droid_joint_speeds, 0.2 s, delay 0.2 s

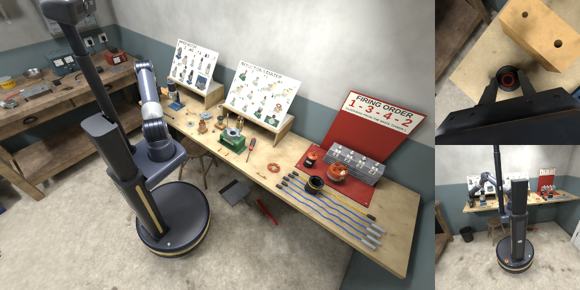R joints -56 68 54 0 38 0, 440 556 844, 20 28 -94, 83 -56 0, 45. Torso joints 536. Base. Camera -321 -719 1771, 53 44 -73, 63 -77 0

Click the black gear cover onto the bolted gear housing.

[0.00, -0.01, 0.01, 0.00, 0.00, 0.00, 1.00, 0.000, 0.000, 0.000, 0.00]
